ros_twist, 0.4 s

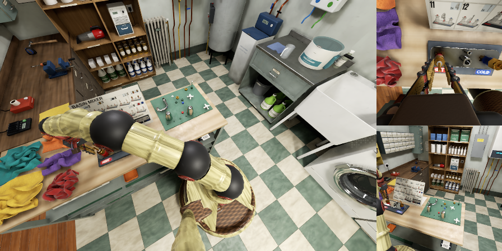R 494 597 121, 0 0 -100, 17 -99 0, 29. Base. Camera 40 176 859, 46 -20 -86, -38 -93 1

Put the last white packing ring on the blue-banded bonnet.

twist: {linear: {x: -0.002, y: -0.033, z: 0.151}, angular: {x: 0.00, y: 0.00, z: 0.00}}
gripper: {position: 0.029}
cmd_vel: {linear: {x: 0.000, y: 0.000}, angular: {z: 0.000}}
